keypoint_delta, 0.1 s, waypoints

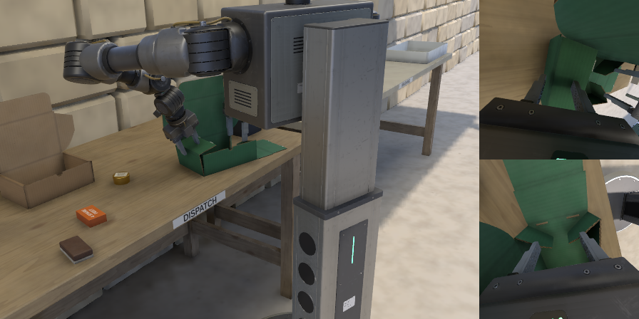R -24 563 1644, 0 100 0, 62 0 -79, 77. L -186 552 1511, 20 88 43, 71 -43 56, 50. Base. Camera 645, -1 37 93, 100 3 0

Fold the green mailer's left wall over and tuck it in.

R501510502498501502503499494 L535504529449532476446497475
